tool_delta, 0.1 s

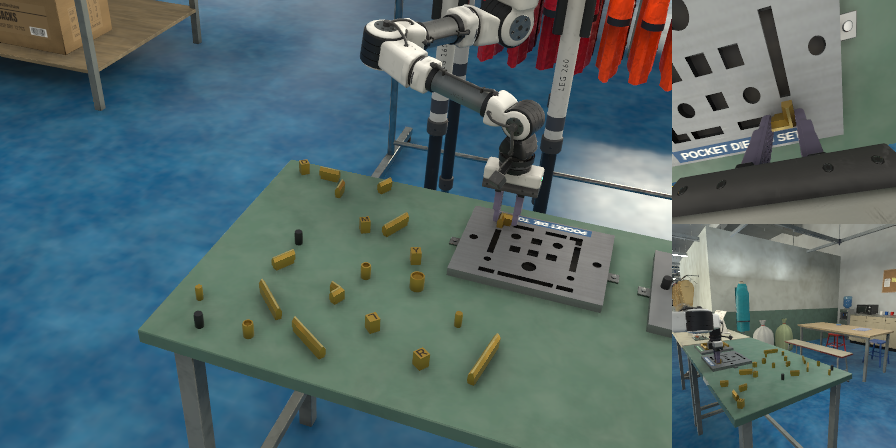R 360 891 1304, -1 100 1, -93 -1 37, 27. Base. Camera 927, 1 57 82, 100 -1 0

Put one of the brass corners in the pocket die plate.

R500500504500500500473 B500500500
